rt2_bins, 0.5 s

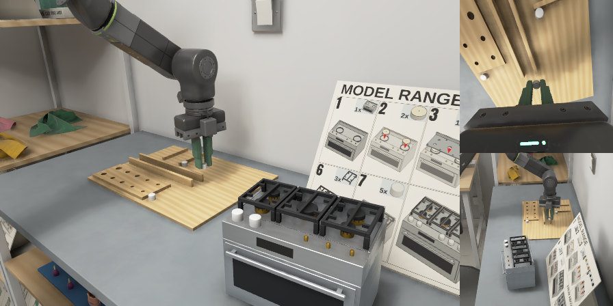R 651 -182 67, 1 0 -100, 92 -40 1, 15. Base. Camera 5 -650 393, 80 49 -36, 51 -86 -4

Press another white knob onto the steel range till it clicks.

0 93 84 194 128 129 74 255 128 128 128
